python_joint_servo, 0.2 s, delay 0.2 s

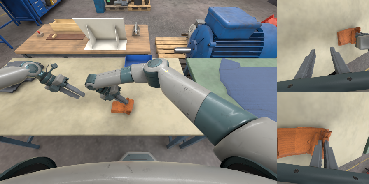R joints 74 -18 -109 66 80 -107 88, 501 87 60, 0 -59 -81, -1 -81 59, 6. L joints 68 74 -87 103 111 -61 18, 508 372 130, 0 -53 -85, 0 -85 53, 44. Torso joints 789. Base. Head 0 54. Camera 128 4 704, 58 0 -81, 0 -100 0
right.servo_j([1.292, -0.310, -1.904, 1.147, 1.390, -1.872, 1.534])
right.gripper.move(0.006)
left.servo_j([1.193, 1.289, -1.518, 1.803, 1.940, -1.057, 0.313])
left.gripper.move(0.044)
torso.move(0.789)
base.move(0.000, 0.000, 0.000)
head.move(-0.001, 0.948)

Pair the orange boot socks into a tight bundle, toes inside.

right.servo_j([1.291, -0.313, -1.888, 1.143, 1.385, -1.852, 1.531])
left.servo_j([1.192, 1.288, -1.518, 1.801, 1.940, -1.057, 0.312])
